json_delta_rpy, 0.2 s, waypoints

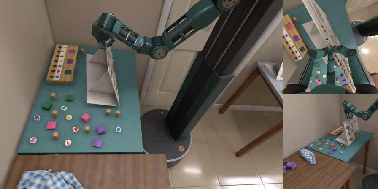R 480 -241 293, -24 -25 -94, -37 92 -16, 0, tips 0 -7 152, 10 6 151, -5 3 152. Base. Camera 705 562 919, -35 -54 -77, -91 37 16

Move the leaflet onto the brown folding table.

{"arm": {"position": {"x": -7.8, "y": 1.3, "z": 26.6}, "rotation": {"roll": 0.0, "pitch": 0.4, "yaw": -0.1}, "grip": 0.07, "thumb": {"thumb_x": 0.0, "thumb_y": 17.0, "thumb_z": -11.5}, "index": {"index_x": -21.0, "index_y": -12.5, "index_z": -15.0}, "middle": {"middle_x": 23.0, "middle_y": -13.5, "middle_z": -18.0}}, "base": {"forward": -0.2, "left": 0.0, "turn_left": 0.0}}
